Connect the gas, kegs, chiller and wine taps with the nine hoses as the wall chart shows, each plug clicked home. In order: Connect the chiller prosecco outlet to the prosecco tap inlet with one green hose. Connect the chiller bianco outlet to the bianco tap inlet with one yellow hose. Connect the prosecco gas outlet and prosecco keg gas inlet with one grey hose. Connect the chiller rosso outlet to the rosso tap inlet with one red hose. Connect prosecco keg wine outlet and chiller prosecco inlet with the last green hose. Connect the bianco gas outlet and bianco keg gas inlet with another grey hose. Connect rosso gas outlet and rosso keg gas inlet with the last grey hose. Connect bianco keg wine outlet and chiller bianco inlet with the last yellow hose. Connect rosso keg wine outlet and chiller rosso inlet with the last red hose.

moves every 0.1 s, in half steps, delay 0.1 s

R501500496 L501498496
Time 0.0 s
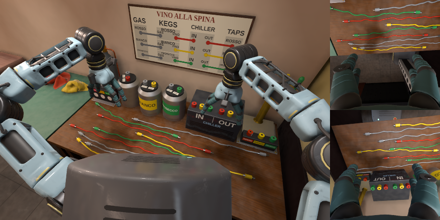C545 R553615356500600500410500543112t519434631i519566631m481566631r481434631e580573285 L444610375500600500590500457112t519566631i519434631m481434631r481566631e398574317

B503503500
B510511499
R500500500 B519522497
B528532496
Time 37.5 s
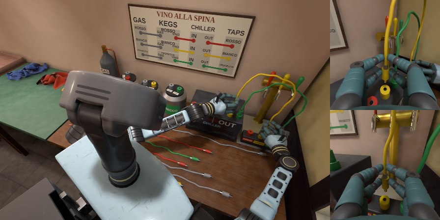C545 R629664384512502599599500488004t518490631i519509631m481514631r481488632e568661275 L585639401592502539540500408003t519511630i519492630m481488631r481514631e463664366

hold
R494502497 L496504499
R495508495 L494508499
R493516491 L494516497498500500500
R493522491 L494520497
R493526493 L494524497
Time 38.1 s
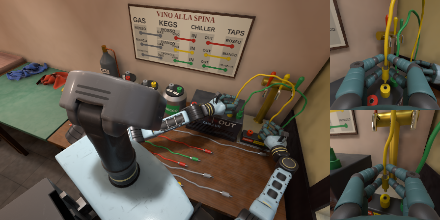C545 R629666383512502599599500488004t518490631i519509631m481514631r481488632e567662275 L585641401592502539539500408003t519511630i519492630m481488631r481514631e462665365

R495526495 L496524499498500500500
R496526497500498500500 L496526499
R498526500 L498526500
R500524502 L500526500
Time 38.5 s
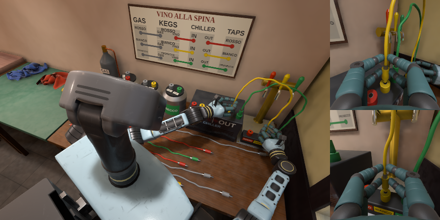C545 R628671382511502599599500489003t518490631i519509631m481514631r481488632e566662276 L584646401592503539540499408003t519511630i519492630m481488631r481514631e462666364

R500524502i500465476 L500526502
R502530502 L502532502500500502500
R504536503 L505532505
R504534503498502502500 L505534507
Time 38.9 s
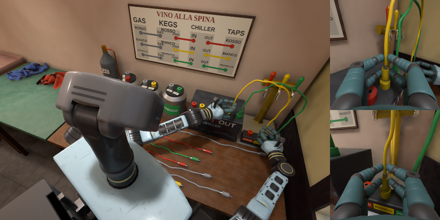C545 R628674382511501599599500489003t518490631i519509631m481514631r481488632e566661279 L584648401592502539539499408003t519511630i519492630m481488631r481514631e462666362

R503534505 L505536507
R505534505
R505524505
R502514500 L503516505
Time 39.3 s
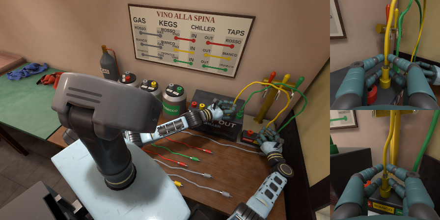C545 R629675382511500599599500489003t518490631i519509631m481514631r481488632e566660280 L584649401592501539539499408003t519511630i519492630m481488631r481514631e462667362

R500504500 L502508502
R498502500 L500506500
L500506500
hold
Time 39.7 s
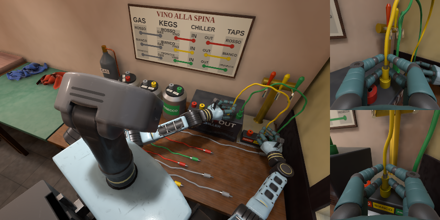C545 R629675383512502599599501488003t518490631i519509631m481514631r481488632e566662278 L584649401592502539539499408003t519511630i519492630m481488631r481514631e462667362

hold
hold
hold
hold
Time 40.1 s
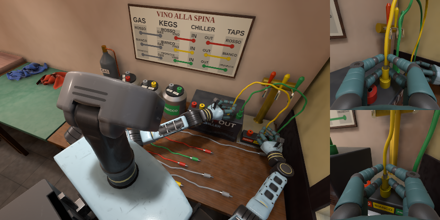C545 R629675383512502599599501488003t518490631i519509631m481514631r481488632e566662278 L584649401592503539539499408003t519511630i519492630m481488631r481514631e462667362

hold
hold
hold
R498500498t500520488i500470480m500467480r500533479 L500502500t500481490i500528482m500532480r500468481
